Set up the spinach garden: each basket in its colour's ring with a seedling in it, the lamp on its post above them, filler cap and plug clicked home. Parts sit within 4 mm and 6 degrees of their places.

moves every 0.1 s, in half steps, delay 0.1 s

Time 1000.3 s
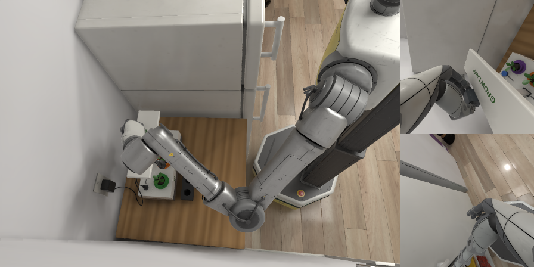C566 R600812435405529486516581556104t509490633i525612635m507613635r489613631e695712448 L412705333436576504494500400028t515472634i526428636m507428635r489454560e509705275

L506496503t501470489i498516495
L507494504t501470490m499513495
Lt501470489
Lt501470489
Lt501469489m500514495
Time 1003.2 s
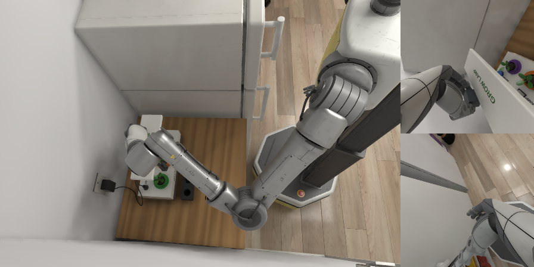C566 R600812435405529486516581556104t509490633i525612635m507613635r489613631e695712448 L411715333436577504494500400029t515472634i526427636m507427635r489454560e512709277

Li500499500m500499500
Lt500499500
L501498501t500501500i499498500m500498500
Lt499505500i499495500m500495500r500501501
Lt499508500i500492500m500491500r500502505
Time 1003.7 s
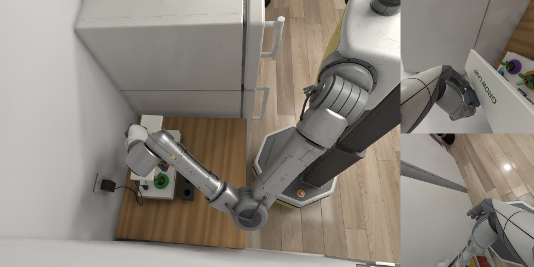C566 R600812435405529486516581556104t509490633i525612635m507613635r489613631e695712448 L411715333436577505493500400033t514475634i526425636m507425635r489454560e512709276

Lt499508500i500491500m500491500r500501506
Lm500495500r500501506
Lt500502500i500498500r500501506
hold
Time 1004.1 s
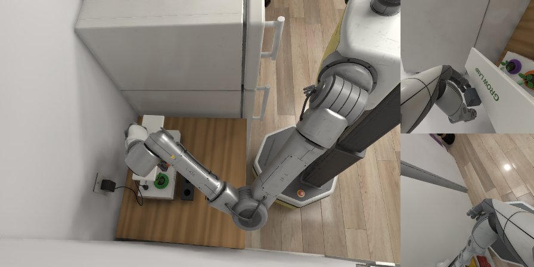C566 R600812435405529486516581556104t509490633i525612635m507613635r489613631e695712448 L411715333436577505493500400052t513483634i526416636m507415635r489455566e512709277

Lr500501503
hold
Lt500499500r500500501
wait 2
L511488499
L524472500
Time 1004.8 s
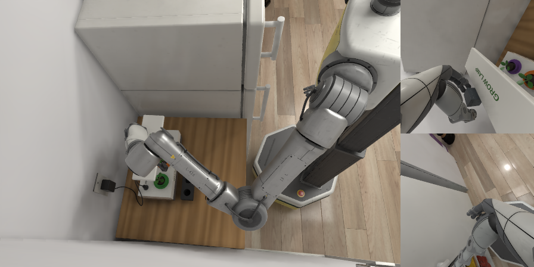C566 R600812435405529486516581556104t509490633i525612635m507613635r489613631e695712448 L411715333436577505493500400052t513483634i526416636m507415635r489457571e512709277

L540454501t499503500i500496500m500496500
L550438505t499507500i500493500m500493500e508488483
L550426519t498510500i500490500m500490500e497484489
L546416539t498511500i500490500m500490500e479474497
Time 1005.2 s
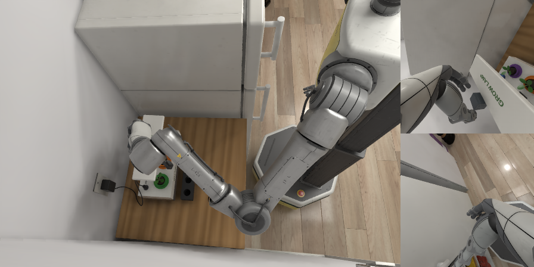C566 R600812435405529486516581556104t509490633i525612635m507613635r489613631e695712448 L418707333436577505493500400058t513486634i526412636m507412635r489457571e514707273

L537412558t498510500i500490500m500490500e461466508
L529414569m500494500e450464519
L522422568e447464525
L517432561e452466526
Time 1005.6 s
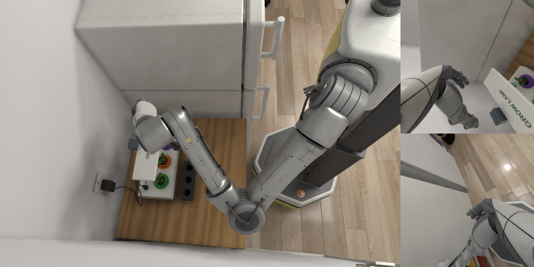C566 R600812435405529486516581556104t509490633i525612635m507613635r489613631e695712448 L425689344436577504493500400083t510499634i526399636m507399636r489457571e507701274

L512448549e459472525
L510462536
L508476524
hold
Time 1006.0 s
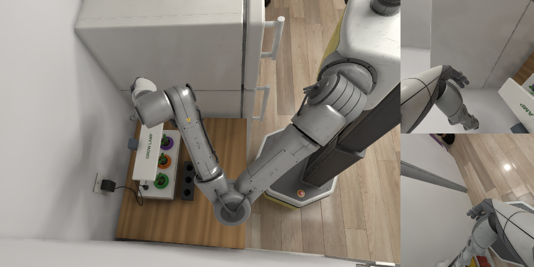C566 R600812436405529486516581556104t509490633i525612635m507613635r489613631e695712448 L428678354436577504494500400085t510500634i526399636m507399636r489457571e498695279

hold
L503498500
hold
hold
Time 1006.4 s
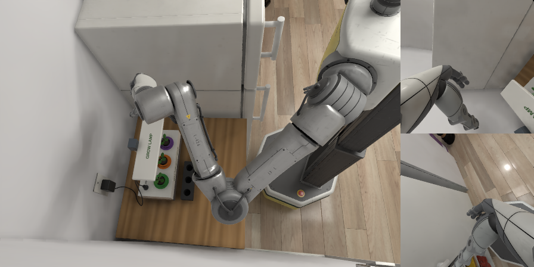C566 R600812435405529486516581556104t509490633i525612635m507613635r489613631e695712448 L428677355436577504493500400085t510500634i526399636m507399636r489457571e497694280

hold
hold
hold
hold
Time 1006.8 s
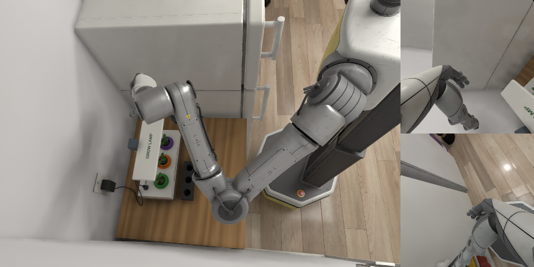C566 R600812435405529486516581556104t509490633i525612635m507613635r489613631e695712448 L428677355436577505493500400085t510500634i526399636m507399636r489457571e497694280

hold
hold
hold
hold
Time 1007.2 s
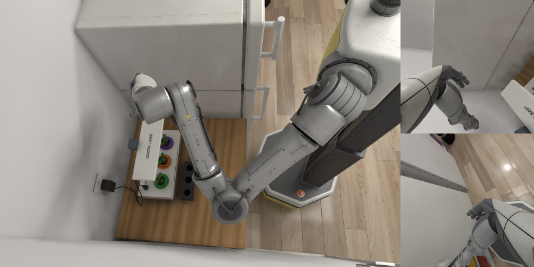C566 R600812435405529486516581556104t509490633i525612635m507613635r489613631e695712448 L428677355436577505493500400085t510500634i526399636m507399636r489457571e497694280

done
